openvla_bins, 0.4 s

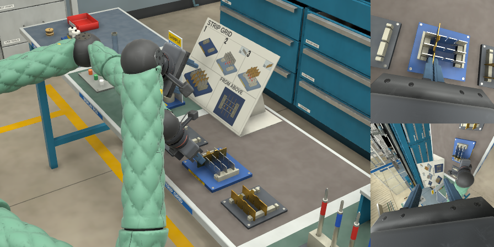R 4 -110 1301, 44 9 89, -41 91 11, 56. L 46 110 1674, 51 50 70, 53 45 -71, 1. Camera 1026, 0 -85 -53

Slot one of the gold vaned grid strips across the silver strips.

128 128 128 128 128 128 130 128 131 130 128 128 128 0
